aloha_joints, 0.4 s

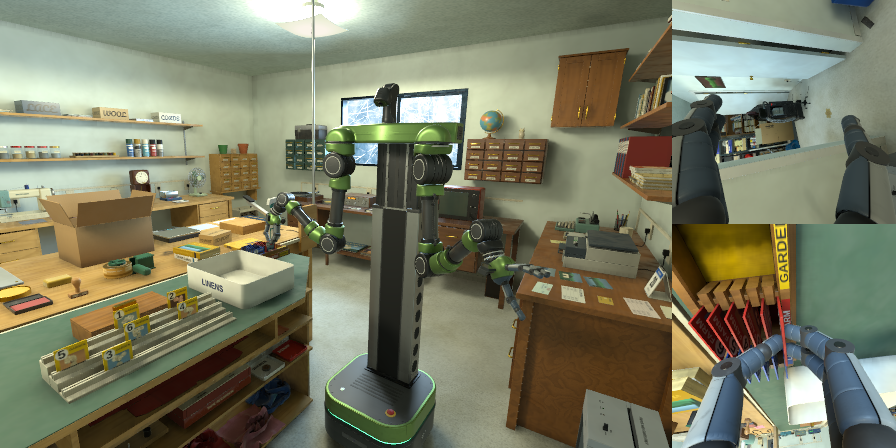R joints 85 -1 130 11 -92 -167, 176 -591 97, 28 9 -96, -5 100 7, 0, tips 0 -8 145, 12 7 146, -12 8 146. L joints 56 0 133 0 -101 0, 369 637 196, 55 78 -31, -18 -25 -95, 126, tips 0 75 145, 12 -74 147, -12 -74 147. Torso joints 612. Base. Camera 1403 736 587, -79 -58 -22, -59 80 1
[0.969, 0.000, 2.315, 0.005, -1.756, -0.006, 1.00, 0.000, 0.075, 0.145, 0.012, -0.074, 0.147, -0.012, -0.074, 0.147, 1.480, -0.015, 2.273, 0.197, -1.607, -2.918, 0.00, 0.000, -0.008, 0.145, 0.012, 0.007, 0.146, -0.012, 0.008, 0.146, 0.612, 0.000, 0.000, 0.000]

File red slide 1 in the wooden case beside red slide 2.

[0.969, 0.000, 2.315, 0.006, -1.757, -0.006, 1.00, 0.000, 0.075, 0.145, 0.012, -0.074, 0.147, -0.012, -0.074, 0.147, 1.423, -0.034, 2.267, 0.114, -1.571, -2.916, 0.00, 0.000, -0.001, 0.143, 0.012, -0.001, 0.143, -0.012, 0.000, 0.143, 0.612, 0.000, 0.000, 0.000]
